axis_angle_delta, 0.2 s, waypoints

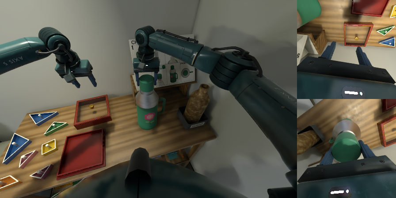R 564 -24 341, 0 -1 -100, 0 100 -1, 73. L 542 255 361, 25 1 -97, -6 100 0, 64. Base. Camera 111 -5 679, 71 -4 -71, -6 -100 0

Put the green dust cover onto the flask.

right position: 0.0 0.0 -0.1; gripper: 6.3
left position: 0.0 0.0 0.0
base: 0.0 0.0 0.0
